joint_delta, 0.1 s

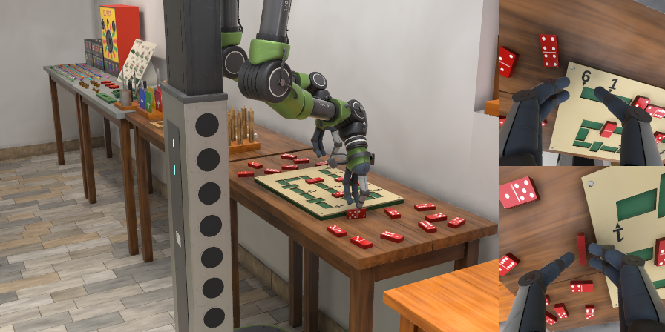R joints -21 -21 94 -35 -93 -58, 275 -212 851, 0 1 -100, 10 99 1, 20, tips 0 -19 145, 12 18 147, -12 18 146. L joints 9 -9 87 41 -76 88, 400 201 867, 0 0 -100, 29 -96 0, 35, tips 0 27 145, 12 -26 147, -12 -26 147. Torso joints 834. Base. Camera -585 -1649 1452, 34 90 -29, 93 -36 -2

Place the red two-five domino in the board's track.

R501503492500505502501t500500500i500500500m500500500 L500500500500500500499t500500500i500500500m500500500 B500500500
